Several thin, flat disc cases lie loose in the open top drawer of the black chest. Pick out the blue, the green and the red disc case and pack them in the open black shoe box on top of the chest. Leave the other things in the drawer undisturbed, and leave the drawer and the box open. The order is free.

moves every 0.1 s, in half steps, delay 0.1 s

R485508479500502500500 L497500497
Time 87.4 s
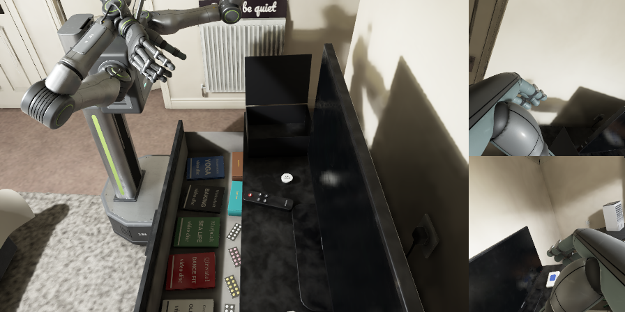C544 R457624469582552477490474404114t518487647i525624648m505625649r485625645l467623622e372647442 L533619617500545411400504502114t518513647i525376648m505375649r485375645l467377622e488676684

Rt500498500i500503499 L499502496
R482502481t500490496i500512494m500507496r500503499l500501500
Rt499481490i500522487m500515491r500512493l499507496
R485506481t502475483i500525480m500523483r500523485l498516488
Rt501481485m500521483r500522483l498520483
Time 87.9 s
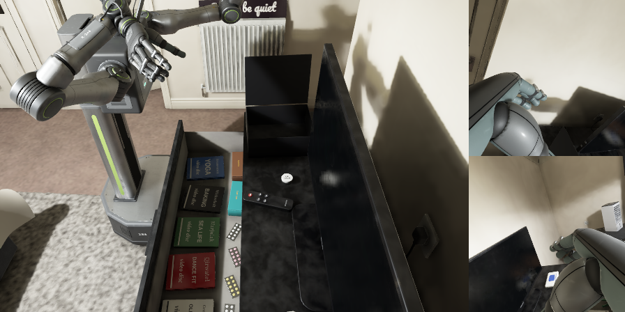C544 R457623469582552476489473404114t518467637i525645636m505640639r485639637l466630618e362640446 L533619617500545411400503502114t518513647i525376648m505375649r485375645l467377622e488676684

Rt501489489i500509490m500513488r500513488l498517483
Rt497495495i500504496m500507494r500506493
Rt499498497r500505495l499506493
hold
R485508479i500500499l499504495
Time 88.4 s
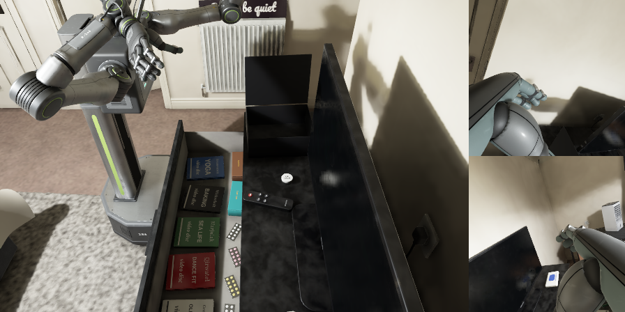C544 R457623469582552476489473404114t518456625i525654626m505655626r485655622l465645603e362640446 L533619617500545411400503502114t518513647i525376648m505375649r485375645l467377622e488676684

R489510478l499504495
R497510474500498500500l499504495
R504512473
R514512473498496501500
R524514472498496501500
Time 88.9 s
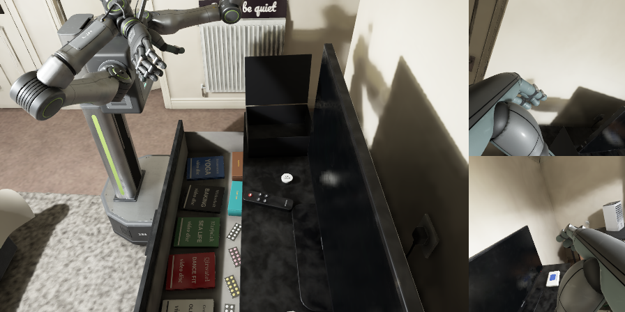C544 R460624468582553477490473404114t518456625i525654625m505655626r485655622l463650598e362639447 L534619617500545411400503502114t518513647i525376648m505375649r485375645l467377622e488676684

R533516471500494503500
R539518468500494503500
R544522469498494504500
R549524468498492504500
R553526470497492505500
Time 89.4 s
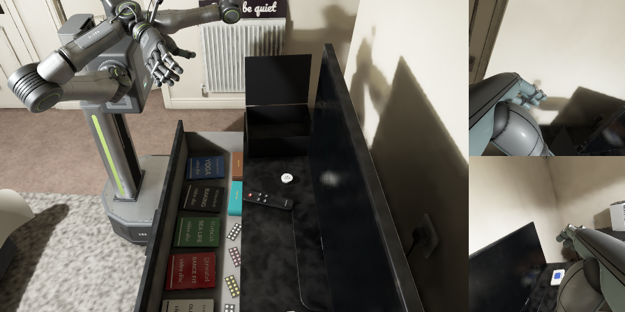C544 R471627465581555480495472404114t518456625i525654625m505655626r485655622l463650598e362634450 L533619617500545411400503502114t518513647i525376648m505375649r485375645l467377622e488676684

R554526471497492505500
R552528472497492505500
R549528475497492505500
R545528476498492504500
R539526475498494504500
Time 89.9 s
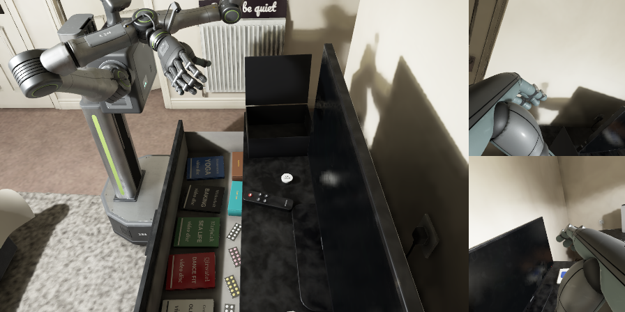C544 R482631462579558483501471404114t518456625i525654625m505655626r485655622l463650598e363628454 L533619617500545411400503502114t518513647i525376648m505375649r485375645l467377622e488676684

R532524479498494504500
R523520481
R514514486498496501500
hold
hold
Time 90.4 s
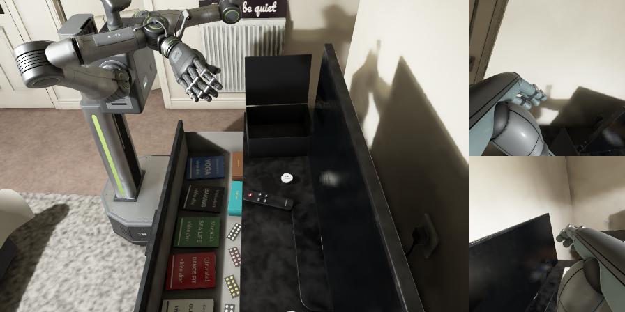C544 R490635460578560486506470405114t518456625i525654625m505655626r485655622l463650598e365623458 L534619617500545411400503502114t518513647i525376648m505375649r485375645l467377622e488676684

R492502491
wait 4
R488502489
R487502487
R487502487
R487502487
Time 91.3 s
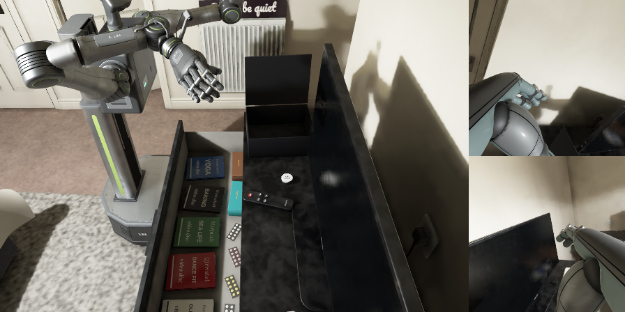C544 R490636460578560486506470405114t518456625i525654625m505655626r485655622l463650598e366623457 L533619617500545411400503502114t518513647i525376648m505375649r485375645l467377622e488676684

hold
hold
hold
hold
R491506489
R493514482500502503500
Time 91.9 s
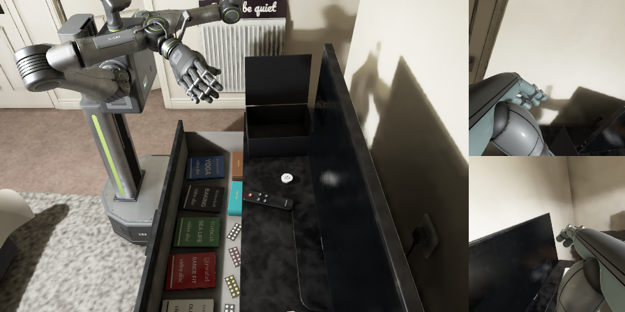C544 R490636460578560486506470405114t518456625i525654625m505655626r485655622l463650598e366625456 L533619617500545411400503502114t518513647i525376648m505375649r485375645l467377622e488676684

R497524474501502504500
R501534463501502507500
R502546455502502509500
R504560445502502512500
R505572437501504514500
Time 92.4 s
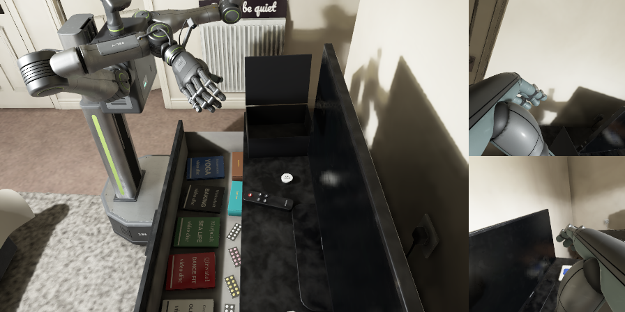C544 R491642455576564485506471405114t518456625i525654625m505655626r485655622l463650598e368628454 L533619617500545411400503502114t518513647i525376648m505375649r485375645l467377622e488676684

R504586429503504516500
R502598423502504519500
R500610418505506522500
R496624413505506525500
R494634417506508526500
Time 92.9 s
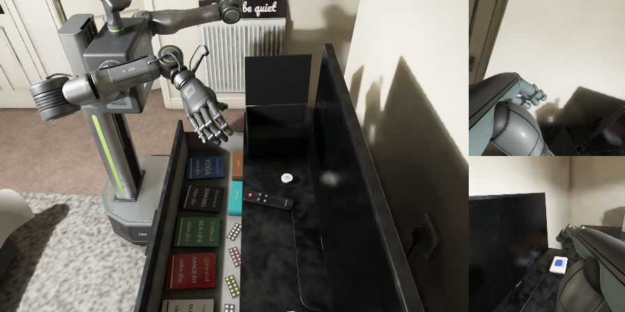C544 R494660443566574485508474404114t518456625i525654625m505655626r485655622l463650598e374641445 L534619617500545411400503502114t518513647i525376648m505375649r485375645l467377622e488676684

R489644421506506526500
R482652422506506529500
R471658420507506528500
R457662413506506529500
R450664417507506528500e502594465
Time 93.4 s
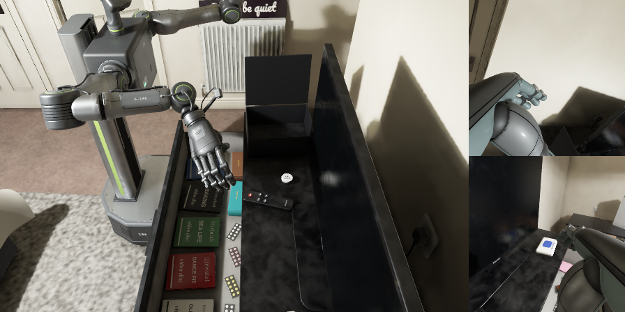C544 R493694426549586487508480402114t518456625i525654625m505655626r485655622l463650598e378651440 L533619617500545411400503502114t518513647i525376648m505375649r485375645l467377622e488676684

R445664424507506528500
R442662436507506528500
R440656449507504528500
R440650459509504526500
R441640463508504525500
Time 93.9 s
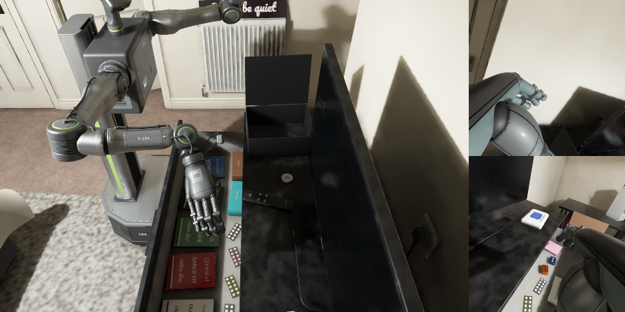C544 R484722415533594490508486401114t518456625i525654625m505655626r485655622l463650598e377668435 L533619617500545411400503502114t518513647i525376648m505375649r485375645l467377622e488676684

R445628468508504522500
R447612474507504521500
R454596478507504518500
R460578486506502513500
R468560490503502510500
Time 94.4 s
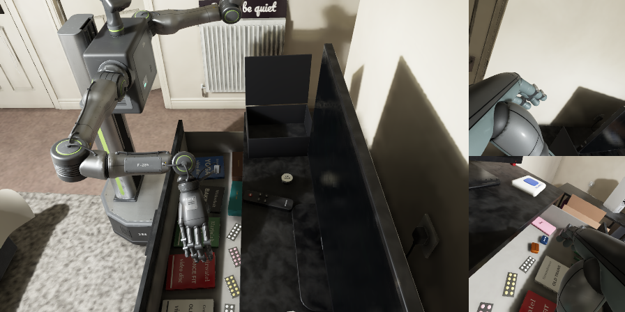C544 R473747409518598494507493401114t518456625i525654625m505655626r485655622l463650598e374689432 L533619617500545411400503502114t518513647i525376648m505375649r485375645l467377622e488676684

R478540492
R486524493501502504500
hold
R496506498501500502500
hold
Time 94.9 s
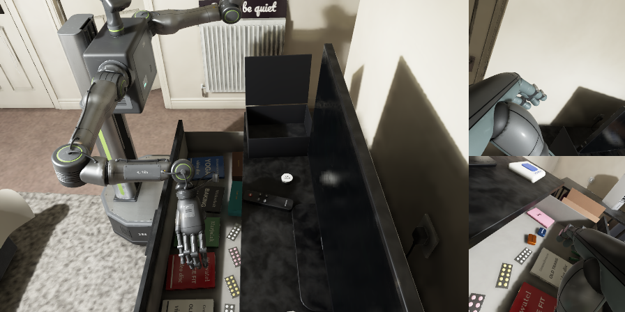C544 R470752408515599495507494400114t518456625i525654625m505655626r485655622l463650598e373692432 L533619617500545411400503502114t518513647i525376648m505375649r485375645l467377622e488676684

hold
R497502497
R497504497t500501501i500499501m500498501r500499501l500499502
R488516495501500502500t500505504i500495505m500495505r500495505l501496505
R478534492502502506500t500507508i500492508m500492508r500492508l502493508
R460558489503502510500t500510509i500490509m500490509r500490509l503492509
R447580486504502515500t500511508i500490509m500489509r500489509l502491509
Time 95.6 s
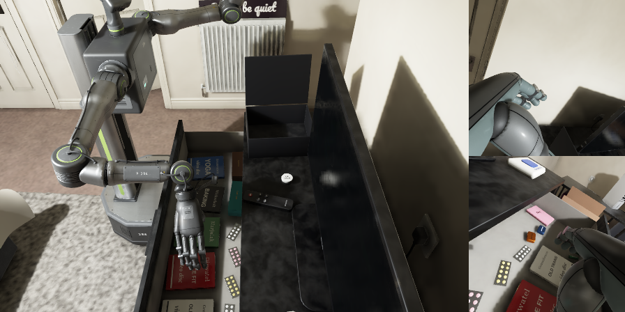C544 R468754408513599495507495400114t518462631i525648632m505648633r485649628l465644605e373693432 L533619617500545411400503502114t518513647i525376648m505375649r485375645l467377622e488676684

R439598486507502518500t500510506i500495504m500494504r500494504l501492507
R436608485507504518500t500507504i500495504m500495504r500495504l500497503
R443614487506502516500t500502502i500497501m500498500l500498502
R453614490505502512500t500491495i500499501m500499501r500500501l500501500
R471602493t500494496i500498501m500499501r500499501l500499501
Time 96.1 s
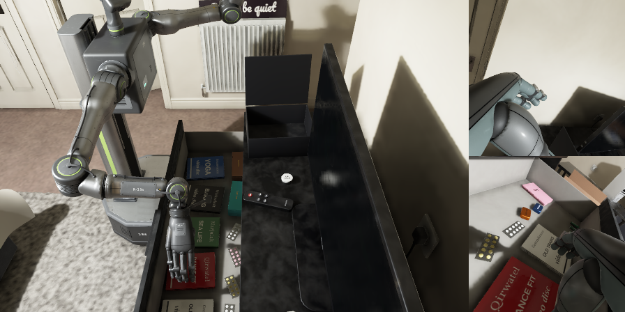C544 R456774406502600499505499400114t518474639i525638639m505638640r485639636l466636613e368705433 L533619617500545411400503502114t518513647i525376648m505375649r485375645l467377622e488676684

R485584497t500500499
R494556499t500504502
Rt500506503m500499500
Rt500513505i500493503m500496501
Rt500502501i500500501m500500501
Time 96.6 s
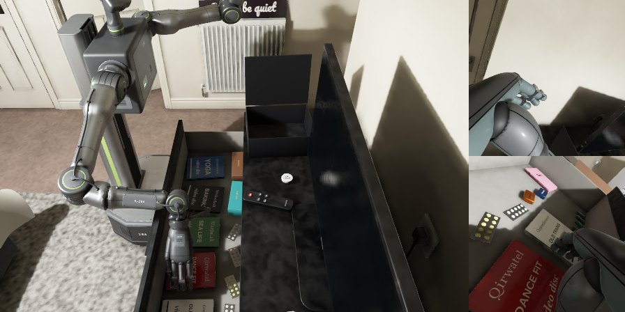C544 R453786406500600500505500400114t518474639i525637640m505637641r485638637l466635614e366720436 L534619617500545411400503502114t518513647i525376648m505375649r485375645l467377622e488676684

R499504496t500497499m500501500
hold
Ri500501499
R500516497
R502528496500498500500
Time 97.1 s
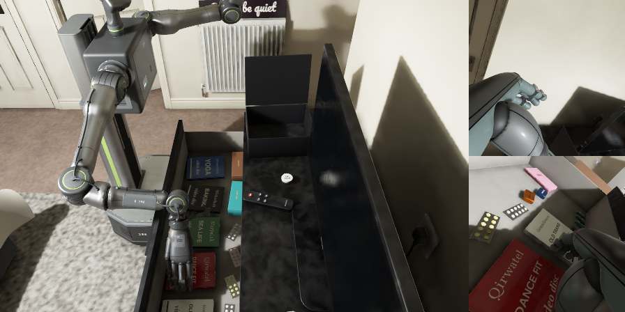C544 R453787406500600500505500400114t518474639i525637641m505637641r485638637l466635614e366720436 L534619617500545411400503502114t518513647i525376648m505375649r485375645l467377622e488676684

R502540496
R500542497
R500540497
R500536497
R499526498
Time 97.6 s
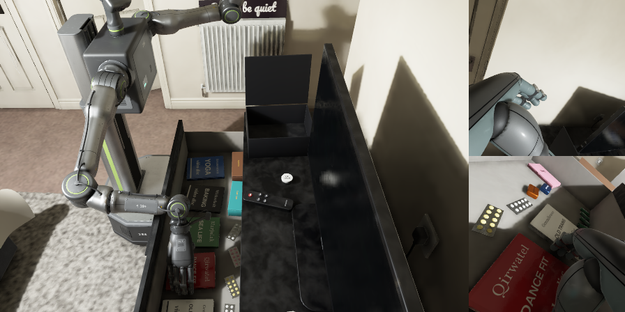C544 R454793405500600500506500400114t518474639i525637640m505637641r485638637l466635614e366727438 L534619617500545411400503502114t518513647i525376648m505375649r485375645l467377622e488676684

R499516498
hold
hold
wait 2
R502506499
R503508497
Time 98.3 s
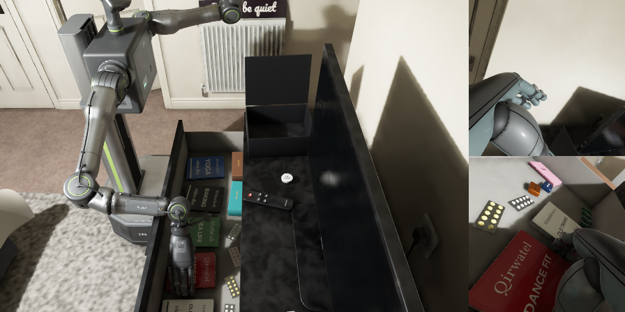C544 R454795405500600499506499400114t518474639i525637640m505637641r485638637l466635614e366730440 L533619617500545411400503502114t518513647i525376648m505375649r485375645l467377622e488676684

hold
hold
R500506497m501500500
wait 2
Rt500502502i500498502m501498502r500496502l500496503
Rt500506504i500494504m500494504r500493504l500493505
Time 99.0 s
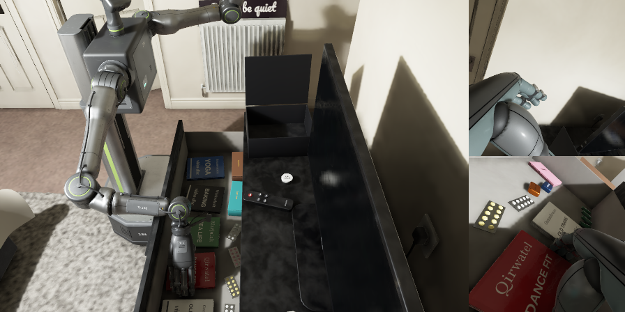C544 R454796405500600499506499400114t518474639i525637640m504638641r485638637l466635614e367731440 L533619617500545411400503502114t518513647i525376648m505375649r485375645l467377622e488676684

Rt500509505i500491505m500491506r500490506l500491506
Rt500511506i500490506m500488507r500490505l500491506
Rt500506503i500492504m501485505r500490503l500495503
Rt500505501i500498500m501495500r500499500
Rt500514503i500495501
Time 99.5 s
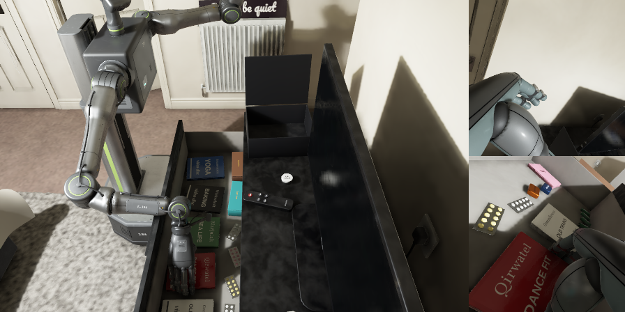C544 R454794405500600498506498400114t518477643i525630646m504633646r485628643l466623622e367730440 L533619617500545411400503502114t518513647i525376648m505375649r485375645l467377622e488676684

Rt500523505i500492501m500499499l500501500
Rt500524506i500489503m500497501r500499500
Rt500522505i500485504m500494502r500496501
Rl500498501
hold
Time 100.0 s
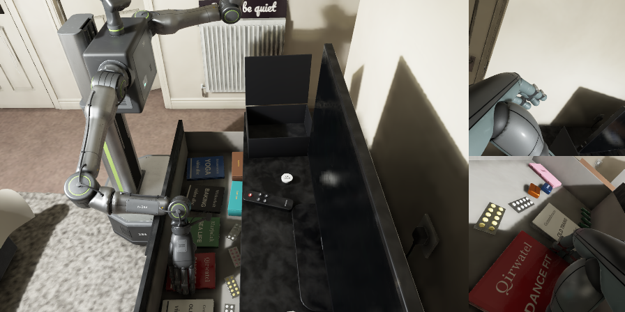C544 R454795405500600498506498400114t518482644i525631645m505631645r485630642l466623623e367730440 L533619617500545411400503502114t518513647i525376648m505375649r485375645l467377622e488676684

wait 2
R499510498 L499498496
R499504498e500486497 L499490496e495496535
R497492497e500474497 L499480496e495486535
R497480497e502462499 L498470494e495474535
R499464498e502450499 L497460497e495466535
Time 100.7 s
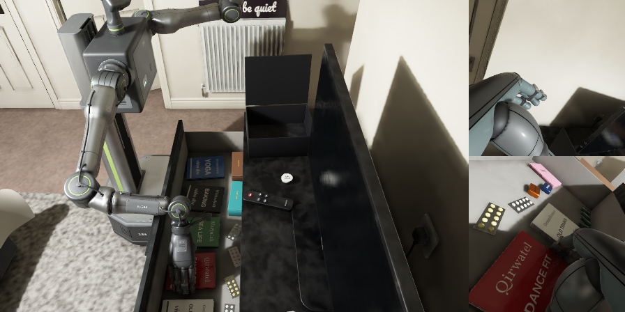C544 R454794405500600499506499400114t518482644i525631645m505630646r485630642l466622623e367729440 L534617617500545411400503502114t518513647i525376648m505375649r485375645l467377622e488675684

R499450498e503440497 L496450498e495456535
R499440498i500485505m499496501r501495502e503430495 L497442500e495446532
R500434497e502424493 L497434497e494440531
R500436497e502426493 L499434496e494440531
R500442497t498520504r501493502e503430495 L496438495e495444532
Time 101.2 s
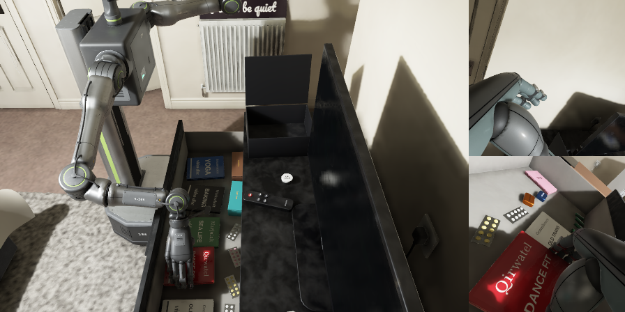C544 R454783405500600500506500400114t519482644i525631645m504631646r485630643l466622623e367719439 L534606617500545411400503502114t518513647i525376648m505375649r485375645l467377622e488664684

R499446498e502436496 L497444497e495448532
R499450498e503440497 L497448497e495454535
R499448498e503438497 L497446497e495452535
R500450497e503440497 L497448497e495452535
R500450497e503442497 L496448495e497454534
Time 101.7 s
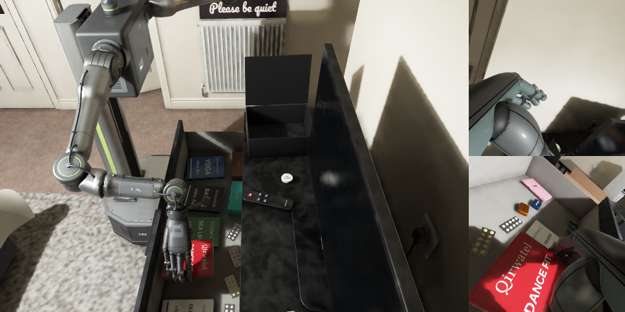C544 R454771405500600500506500400114t518482644i525631645m504631646r485630643l466622623e367707439 L534594617500545411400503502114t518513647i525376648m505375649r485375645l467377622e488653684

R500452497e503442497 L496450495e495454535
R500450497e503442497 L499448496e495454535
R499450498e503442497 L497448497e495454535
R499454498e502444499 L497452497e496458537
R499452498e503442497 L497450497e495454535
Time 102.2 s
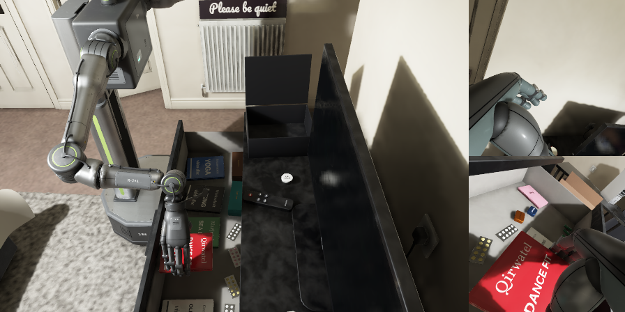C544 R454761405500600500506500400114t518482644i525631645m504631646r485630643l466622623e367696439 L534584617500545411400503502114t518513647i525376648m505375649r485375645l467377622e488642684

R497454497e503444497 L497452497e496456537
R499452496e503444497 L499450496e495456535
R499452496e503444497 L496450495e496456537
R500452497e504444499 L496450495e496456537
R499450498e504442499 L496448495e496452537
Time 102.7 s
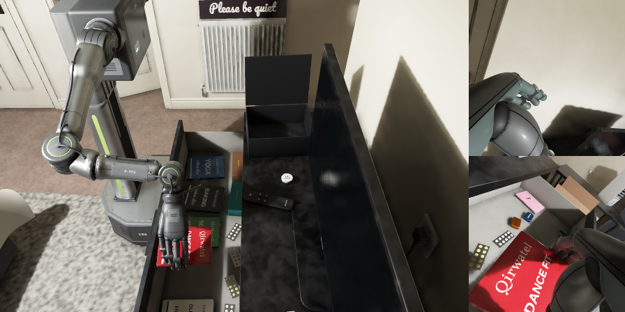C544 R454751405500600500506500400114t518482644i525631645m504631646r485630643l466622623e367686439 L534574617500545411400503502114t518513647i525376648m505375649r485375645l467377622e488632684

R499448498t497519504i501484504r500492502e503440497 L497446497e496450537
R499450498e503440497 L497446497e496452537
R500452497e503444497 L497450497e495454538
R500452497e503444497 L497450497e495456538
R499454496e504446499 L499454496e495458538
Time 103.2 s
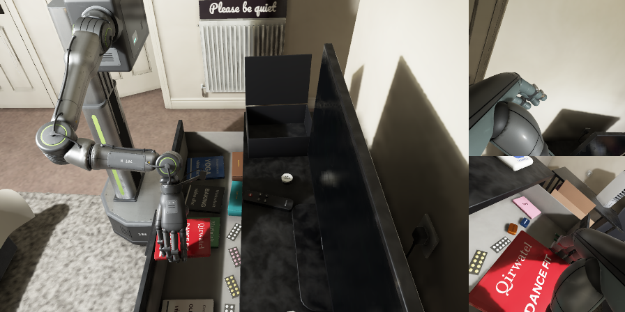C544 R454740405500600500506500400114t517482644i525630645m504630646r485629643l466622623e367676439 L534563617500545411400503502114t518513647i525376648m505375649r485375645l467377622e488621684

R497450497e503442497 L499448496e495454538
R497450497e503442497 L496448495e495452538
R499450498e503444497 L496448495e495454538
R499452498e504446499 L496450495e495456538
R500454497e504446499 L496450495e496456539
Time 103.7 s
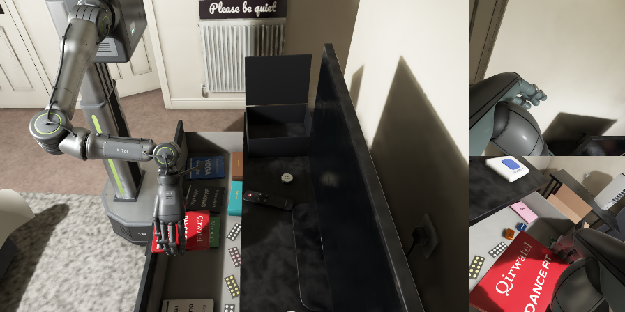C544 R454729405500600500506500400114t517482644i525630645m504630646r485629643l466622623e367663439 L534552617500545411400503502114t518513647i525376648m505375649r485375645l467377622e488609683

R500456497t499520504m500497500e504448502 L497454497e496458539
R499462496e504454505 L497460497e496464542
R499472496 L497470497
R497482497 L497480497
L499492496
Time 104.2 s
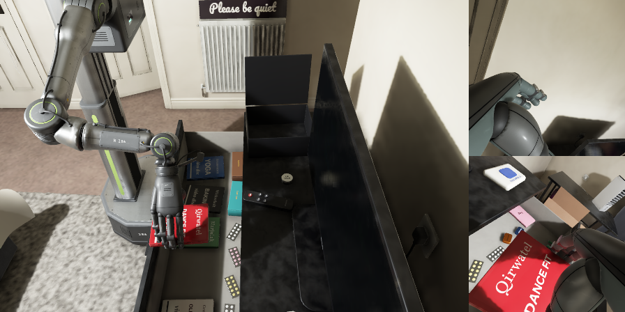C544 R454722405500600500506500400114t518482644i526630645m504630645r485629643l466622623e367656440 L533545617500545411400503502114t518513647i525376648m505375649r485375645l467377622e488602684

Rt499519504i499484505
R500500497 L498498494
hold
hold
hold
R512498511495494497500
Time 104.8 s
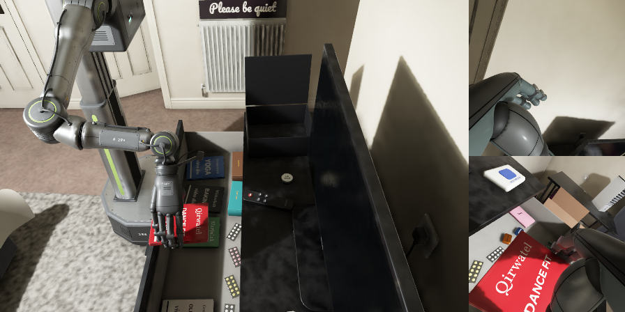C544 R454721405500600500506500400114t518482644i525630645m504630645r485629643l466622623e367655439 L534544617500545411400503502114t518513647i525376648m505375649r485375645l467377622e488601683

R528492528489486493500
R549486550483476488500
R563478567479470487500
R572474581473464483500
R574470587472462482500
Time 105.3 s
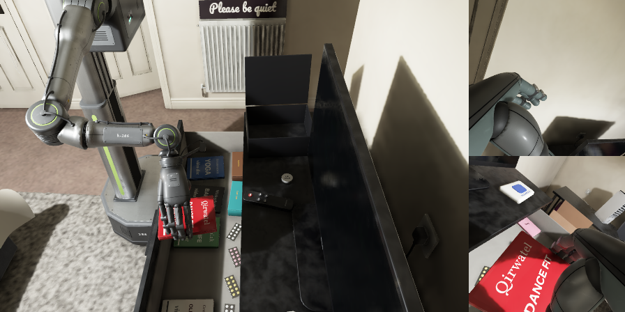C544 R462718413506599490518489402114t518482644i525630645m504630645r485629643l466622623e367661442 L534544617500545411400503502114t518513647i525376648m505375649r485375645l467377622e488601683

R576468593472460482500
R576466598472460482500
R578464604473458483500
R580462610476458483500
R581462614480456488500
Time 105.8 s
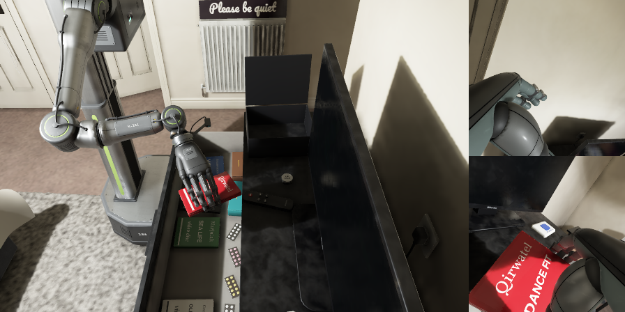C544 R479711432522594475542468415114t518482644i525630645m504630645r485629643l466622623e369677450 L534544617500545411400503502114t518513647i525376648m505375649r485375645l467377622e488601683

R581462617484456490500
R581464617486456493500
R581464617488458495500
R581466617489458499500
R581466617491458502500
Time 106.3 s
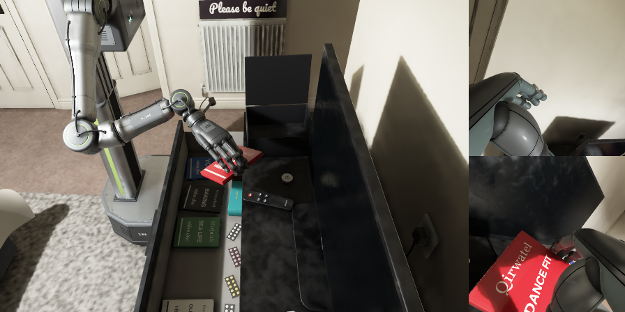C544 R496703456535590473562456435114t518482644i525630645m504630645r485629643l466622623e380691462 L534544617500545411400503502114t518513647i525376648m505375649r485375645l467377622e488601683

R582468619495456507500
R581470620498456510500
R582472619500456513500
R582474619501456517500
R584478618504456520500
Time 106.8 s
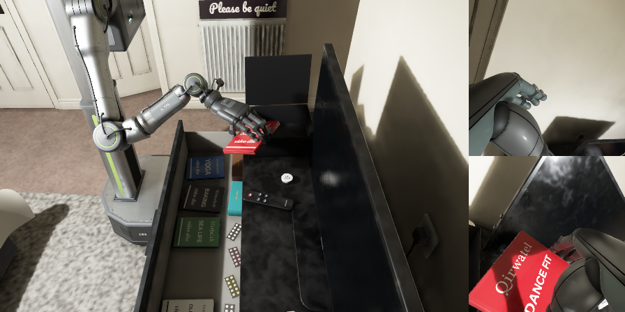C544 R513697481536591480581459458114t518482644i525630645m504630645r485629643l466622623e399698474 L534544617500545411400503502114t518513647i525376648m505375649r485375645l467377622e488601683

R581480614505456525500t499518504i501483505m499497501r501492502
R577486610506458529500
R574492602508460532500
R569502596509462536500
R565512589509464536500
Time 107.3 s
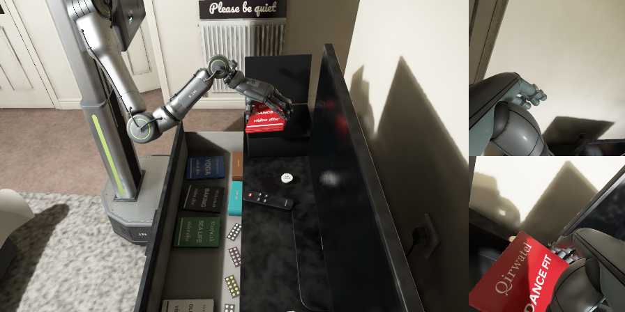C544 R527694502524597491595475480114t518481644i526630645m504630646r486629643l466622623e420697484 L534544617500545411400503502114t518513647i525376648m505375649r485375645l467377622e488601683

R562534578509466536500
R555556566510470531500
R538570544507478521500
R519570523
R505552506
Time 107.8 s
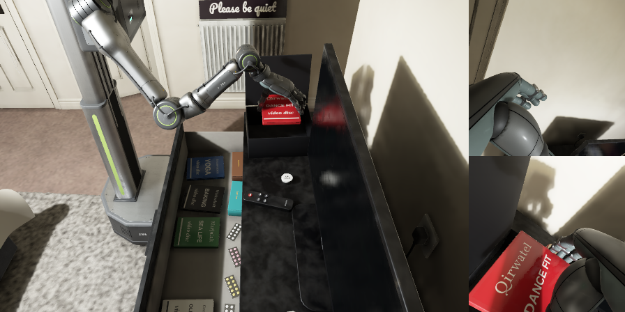C544 R539703518501600500600499502114t518481644i526630645m504630646r486629643l466622623e439693498 L534544617500545411400503502114t518513647i525376648m505375649r485375645l467377622e488601683

hold
hold
hold
hold
hold
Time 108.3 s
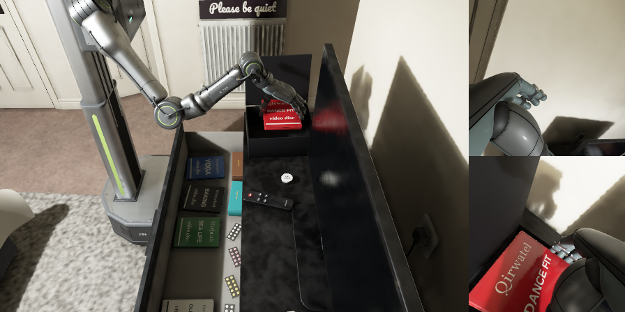C544 R539707519500600500600500503114t518481644i526630645m504630646r486629643l466622623e438694499 L533544617500545411400503502114t518513647i525376648m505375649r485375645l467377622e488601683

hold
hold
R496500495
R496498495t499518504i499483505m500498500r500491503
R498500494501500502500
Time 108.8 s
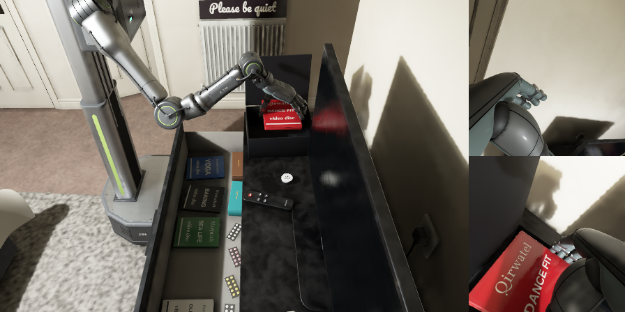C544 R539707519500600500600500503114t518481644i525630645m504630646r486629643l466622623e438694499 L534544617500545411400503502114t518513647i525376648m505375649r485375645l467377622e488601683

R499500496
hold
R499500498500500500500r501490503
R497502497
R497504497
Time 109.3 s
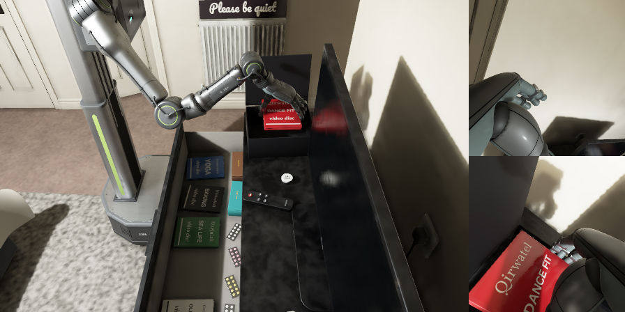C544 R539707519500600500600500503114t519481644i525630646m504630646r485628644l466622623e438694499 L534544617500545411400503502114t518513647i525376648m505375649r485375645l467377622e488601683

R497522497
R499542496
R499564496
R499576496
R497584497t497518504r501489503
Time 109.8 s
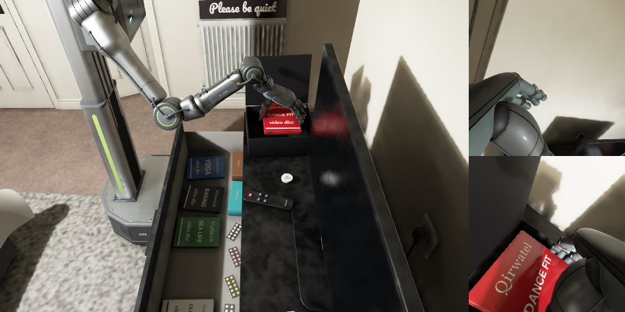C544 R539714519500600500600500503114t519481644i525630646m504630646r485628644l466622623e436696500 L534544617500545411400503502114t518513647i525376648m505375649r485375645l467377622e488601683

R497586497
R496582498
R496578498
R497568500
R499558498
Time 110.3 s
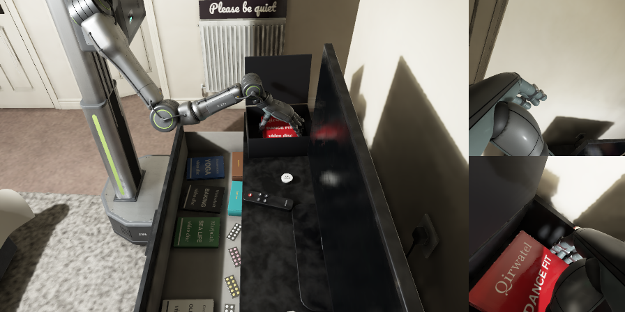C544 R539731519499600500600501503114t519481644i525630646m504630646r485628644l466622623e431702504 L534544617500545411400503502114t518513647i525376648m505375649r485375645l467377622e488601683

R497548497
R497538497
R497526497
hold
hold
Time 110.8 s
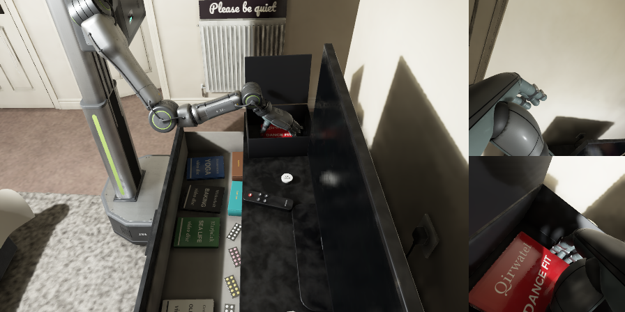C544 R539738519500600500600500503114t519480644i525629646m504630645r486628644l466622623e430703506 L534544617500545411400503502114t518513647i525376648m505375649r485375645l467377622e488601683

hold
Rt496518504i500483504m501499500r500490502
hold
Rt497514503i500488503r500493502
Rt499505501i500497501m500499500r500498501
Rt501500500i500501500m499500500r501500500
Rt501499499m500501500r501500500l500501499
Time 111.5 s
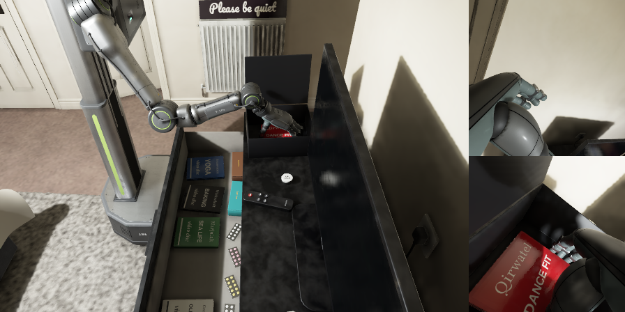C544 R539738518501600500600499503114t518480644i525631645m504630645r485629644l466622623e429704506 L534544617500545411400503502114t518513647i525376648m505375649r485375645l467377622e488601683

Rt500499499i499500500l500502499
Rt500499499i500500499m500502499r500501499l500502499
Rt499497498i500503498m500504497r499503498l500503498
Rt499494495i500508494m500509494r499508495l500508495
Rt498495497i500506496m500509495r500508494l500509493
